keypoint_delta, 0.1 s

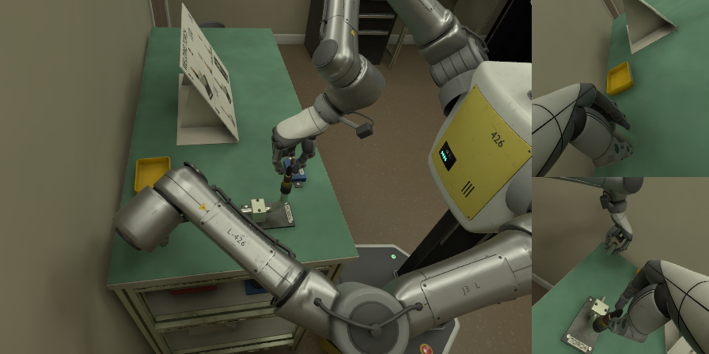R 90 511 495, 0 100 0, -99 0 -15, 7, tips 16 34 134, 17 65 135, 7 49 68, -11 45 61. L -181 612 376, 0 100 0, 46 0 -89, 17, tips 16 -32 134, 26 -65 135, 7 -66 135, -11 -47 60. Base. Camera 688, 6 74 67, 100 -8 0

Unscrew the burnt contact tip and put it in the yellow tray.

R501500500505500494495500505t500499500i500500500m500500502r500499504 L500500501493499513507499485t499483495i498509497m500506498r500501500 B500500500
